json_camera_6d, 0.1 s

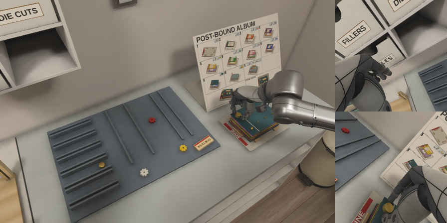R 260 8 839, 2 67 74, -57 -61 56, 14, tips 15 29 134, 17 70 135, 7 48 69, -11 47 61. L -336 11 404, 0 68 74, 65 56 -51, 104, tips 9 10 133, 25 -112 135, 7 -113 135, -11 -113 131. Base. Camera 1473, 0 -67 -74
{"right": {"position": [0.260, 0.008, 0.839], "rotation": [-0.821, 0.433, -0.371, -0.570, -0.605, 0.555], "gripper": 0.014, "thumb": [0.015, 0.029, 0.134], "index": [0.017, 0.070, 0.135], "middle": [0.007, 0.048, 0.069], "ring": [-0.011, 0.047, 0.061]}, "left": {"position": [-0.336, 0.011, 0.404], "rotation": [0.758, -0.481, 0.441, 0.652, 0.560, -0.511], "gripper": 0.104, "thumb": [0.009, 0.010, 0.133], "index": [0.025, -0.112, 0.135], "middle": [0.007, -0.113, 0.135], "ring": [-0.011, -0.113, 0.131]}, "base": [0.000, 0.000, 0.000]}

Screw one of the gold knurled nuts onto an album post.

{"right": {"position": [0.260, 0.008, 0.839], "rotation": [-0.481, 0.651, -0.587, -0.877, -0.354, 0.325], "gripper": 0.014, "thumb": [0.016, 0.029, 0.134], "index": [0.016, 0.072, 0.135], "middle": [0.007, 0.048, 0.072], "ring": [-0.011, 0.045, 0.065]}, "left": {"position": [-0.337, 0.011, 0.405], "rotation": [0.758, -0.481, 0.441, 0.652, 0.559, -0.511], "gripper": 0.104, "thumb": [0.009, 0.010, 0.133], "index": [0.025, -0.112, 0.135], "middle": [0.007, -0.113, 0.135], "ring": [-0.011, -0.113, 0.131]}, "base": [0.000, 0.000, 0.000]}
